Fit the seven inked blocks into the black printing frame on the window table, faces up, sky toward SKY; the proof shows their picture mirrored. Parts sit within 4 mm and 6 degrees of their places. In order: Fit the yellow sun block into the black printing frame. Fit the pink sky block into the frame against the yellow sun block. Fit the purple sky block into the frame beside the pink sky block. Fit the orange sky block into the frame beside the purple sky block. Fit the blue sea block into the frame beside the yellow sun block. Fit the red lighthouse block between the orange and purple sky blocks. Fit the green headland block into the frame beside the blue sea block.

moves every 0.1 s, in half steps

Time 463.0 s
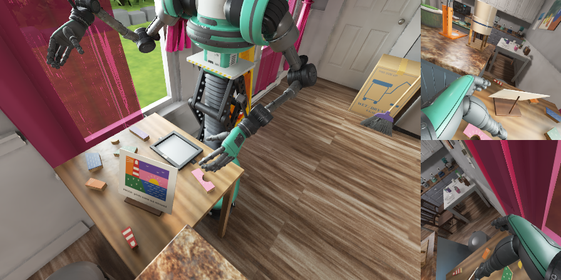C545 R377572421528552419406531487096t515488623i521606624m504606625r487607622l472604602e416591526 L501624362419558514516498599096t515512623i521394624m504394625r487393622l472396602e599594443

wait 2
B500501501
B500502503
B500503504
B500504505
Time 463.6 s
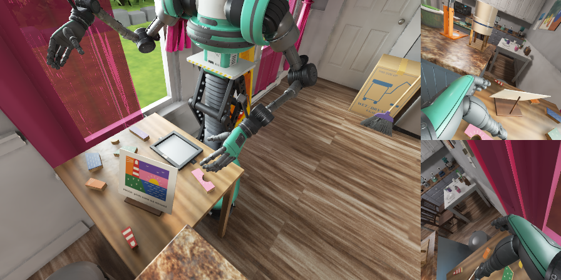C545 R378572420529552419406531486096t515488623i521606624m504606625r487607622l472604602e417591525 L502624362419558514515498599096t515512623i521394624m504394625r487393622l472396602e600594444

B500505506
B500506508
B500507509
B500508509
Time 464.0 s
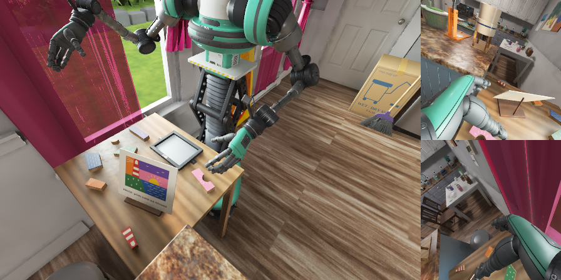C545 R381572415530552420406531484096t515488623i521606624m504606625r487607622l472604602e418591521 L506624360419558512513498599096t515512623i521394624m504394625r487393622l472396602e603594444

B500509510
B500509511
B499509512
B499510512
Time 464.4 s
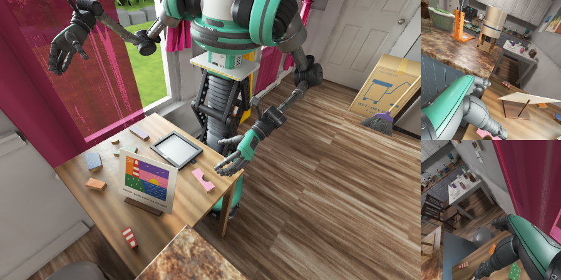C545 R387572409533552421407531481096t515488623i521606624m504606625r487607622l472604602e419591516 L513624357419558509510498599096t515512623i521394624m504394625r487393622l472396602e607594445

B500511513
B500511513
B500511514
B500511514
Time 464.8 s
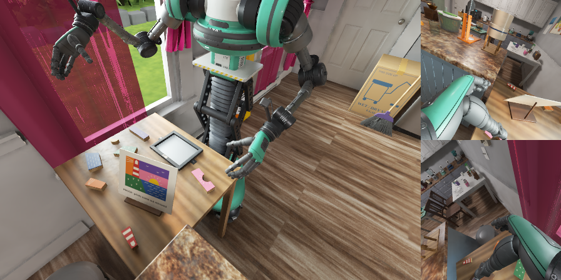C545 R393572401536552422407531478096t515488623i521606624m504606625r487607622l472604602e422591509 L521624355419558506506498600096t515512623i521394624m504394625r487393622l472396602e612594445

B500511514
B499511513
B499511513
B500510513
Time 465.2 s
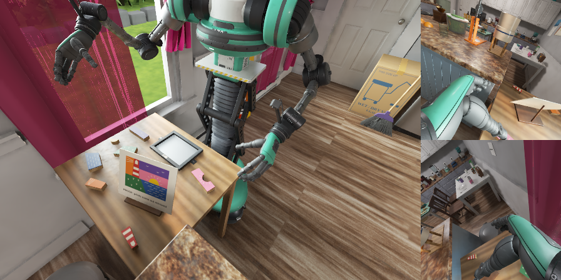C545 R400572394539552424408531474096t515488623i521606624m504606625r487607622l472604602e424591503 L530624353418558503502498600096t515512623i521394624m504394625r487393622l472396602e617594447

B500510513
B500509512
B500509511
B500508510
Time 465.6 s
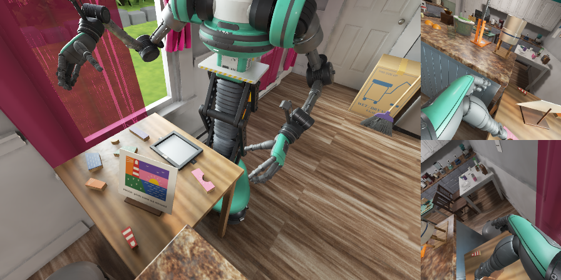C545 R406572387542552425409531471096t515488623i521606624m504606625r487607622l472604602e426591497 L538624351418558500499498600096t515512623i521394624m504394625r487393622l472396602e621594448

B500508509
B500507508
B500506508
B500505507
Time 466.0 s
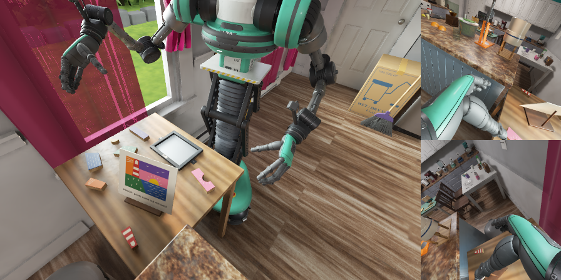C545 R411572383543552426410531468096t515488623i521606624m504606625r487607622l472604602e428591493 L543624349418558498496498600096t515512623i521394624m504394625r487393622l472396602e624594449

B500504505
B500503503
B500502502
hold
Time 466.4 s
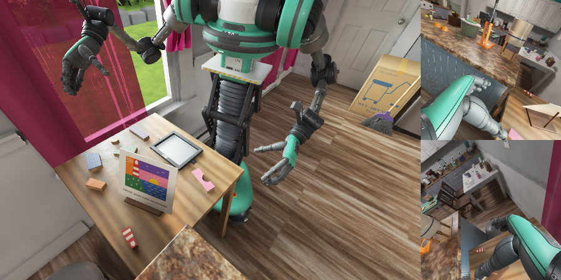C545 R413572381544552427411531467096t515488623i521606624m504606625r487607622l472604602e429591491 L546624349418558497495498600096t515512623i521394624m504394625r487393622l472396602e625594449

hold
hold
hold
hold
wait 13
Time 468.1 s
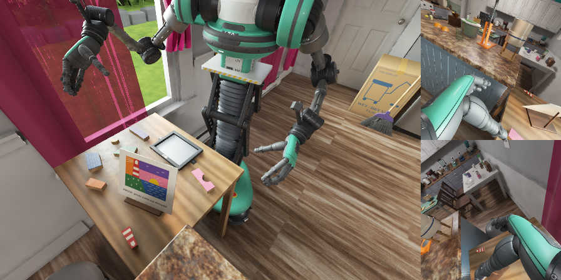C545 R413572381544552427411531467096t515488623i521606624m504606625r487607622l472604602e429591491 L546624349418558497495498600096t515512623i521394624m504394625r487393622l472396602e625594449

B499501501
B494506504
B486514509
B479520514
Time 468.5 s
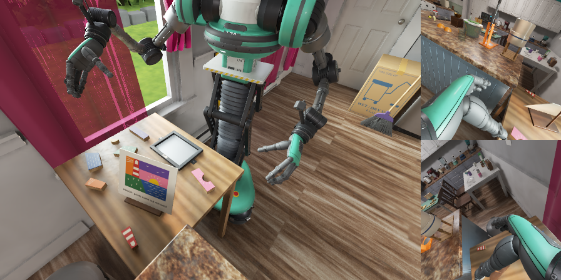C545 R418573379546552428411531466096t515488623i521606624m504606625r487607622l472604602e432591491 L551624350419558496493498600096t515512623i521394624m504394625r487393622l472396602e629594451

B477522515
B480519513
B488512508
B496506507
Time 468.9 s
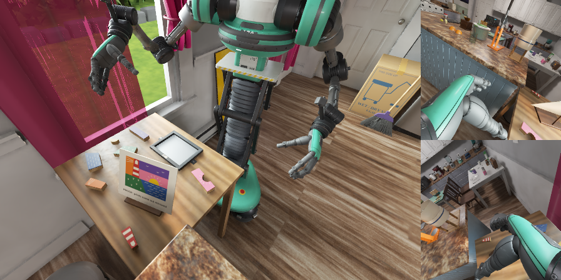C545 R434570380547552429412530463096t515488623i521606624m504606625r487607622l472604602e442591491 L568624355418557493490498599096t515512623i521394624m504394625r487393622l472396602e640594459

B499511514
B498523528
B496534540
B495538545
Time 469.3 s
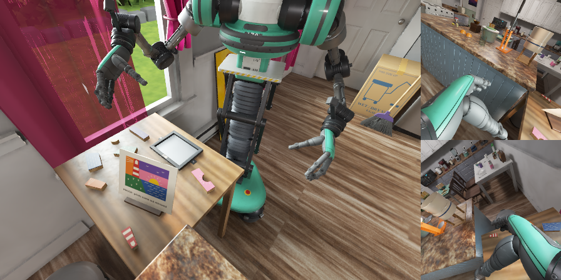C545 R448573366555551434416531455096t515488623i521606624m504606625r487607622l472604602e449591480 L584624353420558486481498598096t515512623i521394624m504394625r487393622l472396602e649594463

B494537543
B495530535
B497518521
hold
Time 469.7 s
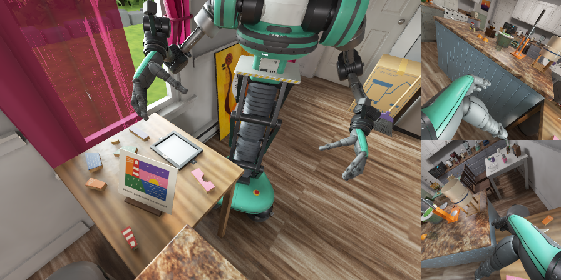C545 R472571355559553439420530448096t515488623i521606624m504606625r487607622l472604602e461591467 L608625354421557479473498596096t515512623i521394624m504394625r487393622l472396602e662594470

hold
hold
hold
hold
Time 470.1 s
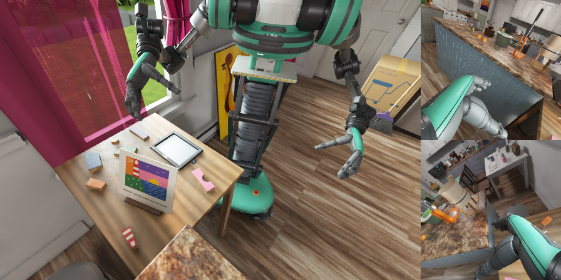C545 R468572356560552439420531448096t515488623i521606624m504606625r487607622l472604602e460591467 L605624355421558479473498596096t515512623i521394624m504394625r487393622l472396602e661594470

hold
hold
hold
hold
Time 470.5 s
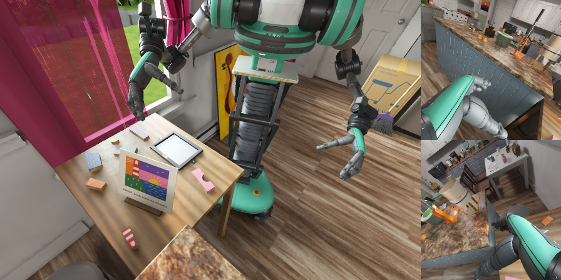C545 R469572356559552439420531448096t515488623i521606624m504606625r487607622l472604602e461591467 L606624355421558479473498596096t515512623i521394624m504394625r487393622l472396602e661594470

R498500500
hold
R504508500e508514495 L504508500e498510500
R502524500e513536491 L502524500e496526500
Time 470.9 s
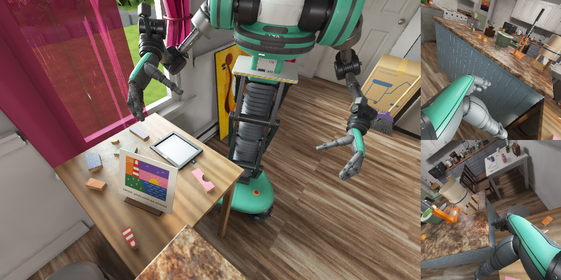C545 R470573356559552439420531448096t515488623i521606624m504606625r487607622l472604602e461592467 L606626355421558479473498596096t515512623i521394624m504394625r487393622l472396602e661595470

R500544500e517556488 L500542500e496542500
R498552500e519564488 L498552500e496550500
R498552500e519564490 L498552500e496548500
R500546500e515558489 L500544500e498544500
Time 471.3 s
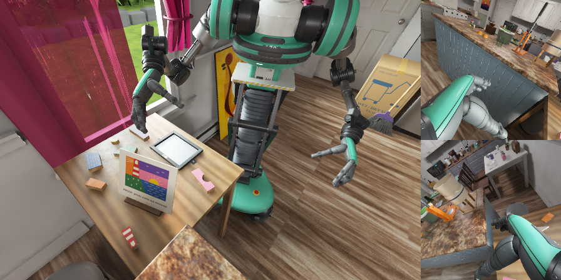C545 R469584356560552439420531448096t515488623i521606624m504606625r487607622l472604602e465604465 L606637355421558479473498596096t515512623i521394624m504394625r487393622l472396602e660604470

R500534500e513552485 L500534500e498544500
R500518500e510542479 L500520500e498536502
Re509520485 L500504500e498518500
R500496500
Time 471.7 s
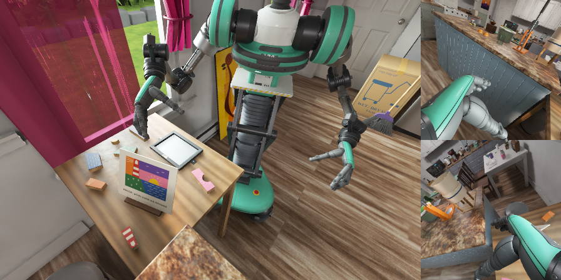C545 R469588356559552439420531448096t515488623i521606624m504606625r487607622l472604602e467613462 L606640354421558479473498596096t515512623i521394624m504394625r487393622l472396602e660611470

hold
hold
hold
E492500
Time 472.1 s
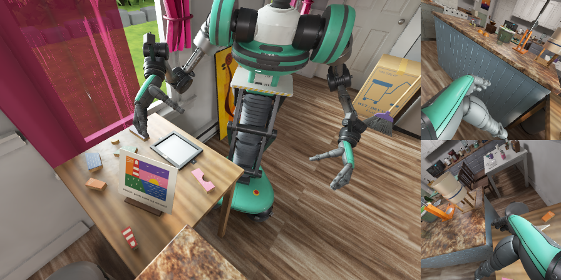C545 R469588356559552439420530448096t515488623i521606624m504606625r487607622l472604602e468612462 L606640355421558479473498596096t515512623i521394624m504394625r487393622l472396602e660611470

E469500
E436500
E403500
E380500
